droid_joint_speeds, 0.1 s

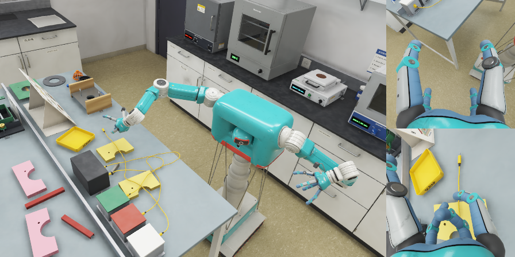R joints 79 72 -75 83 -128 90 97, 578 -553 105, 26 -66 -71, -27 65 -71, 67, tips 0 -98 105, 15 0 123, 0 -17 79, -15 0 123. L joints -26 57 70 127 -57 94 -89, 239 447 188, 51 -59 -62, -43 -80 40, 126, tips 0 73 123, 73 0 123, 0 -73 123, -73 0 123. Torso joints 370. Base. Camera 1316 645 1214, -61 -50 -61, -68 73 8

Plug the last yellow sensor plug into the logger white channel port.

[-0.04, -0.15, 0.00, -0.47, 0.05, 0.24, 0.26, 0.47, 0.000, 0.000, 0.000, 0.000, 0.000, 0.000, 0.000, 0.000, 0.000, 0.000, 0.000, 0.000, 0.00, 0.00, -0.01, 0.00, 0.00, 0.00, 0.00, 0.00, 0.000, 0.000, 0.000, 0.000, 0.000, 0.000, 0.000, 0.000, 0.000, 0.000, 0.000, 0.000, 0.000, 0.000, 0.000, 0.00]
